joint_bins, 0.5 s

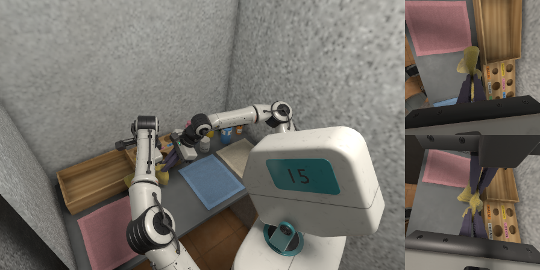R joints 127 31 -111 93 -67 56 -10, 559 -50 941, 39 38 -84, 88 -43 22, 6. L joints 125 0 -113 49 124 -87 -63, 583 11 971, 21 -7 -98, 93 -29 22, 8. Torso joints 172. Base. Camera 86 363 1666, 43 -61 -66, -79 -61 4

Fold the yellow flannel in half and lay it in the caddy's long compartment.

118 120 135 100 135 145 81 0 125 125 129 122 124 133 126 15 128 128 128 128
